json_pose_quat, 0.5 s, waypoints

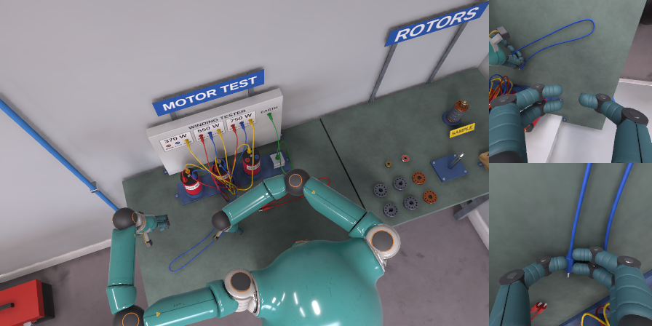R 381 199 1, 19 -12 -97, 78 63 8, 5, tips 0 -13 129, 12 10 129, -12 9 130. L 395 457 193, 10 -20 -98, -1 98 -20, 21, tips 0 20 129, 12 -19 130, -12 -19 130. Base. Camera -91 204 1548, 42 -8 -90, -30 -95 -5
{"right": {"position": [0.381, 0.199, 0.001], "rotation": [0.113, 0.432, 0.895, -0.010], "gripper": 0.005, "thumb": [0.000, -0.013, 0.129], "index": [0.012, 0.010, 0.129], "middle": [-0.012, 0.009, 0.130]}, "left": {"position": [0.395, 0.457, 0.193], "rotation": [0.049, -0.008, 0.994, -0.100], "gripper": 0.021, "thumb": [0.000, 0.020, 0.129], "index": [0.012, -0.019, 0.130], "middle": [-0.012, -0.019, 0.130]}, "base": [0.000, 0.000, 0.000]}

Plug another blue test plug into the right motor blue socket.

{"right": {"position": [0.389, 0.189, 0.035], "rotation": [0.118, 0.454, 0.883, 0.019], "gripper": 0.000, "thumb": [0.000, 0.003, 0.119], "index": [0.012, -0.003, 0.123], "middle": [-0.012, -0.006, 0.122]}, "left": {"position": [0.396, 0.457, 0.193], "gripper": 0.022, "thumb": [0.000, 0.021, 0.129]}, "base": [0.000, 0.000, -0.001]}
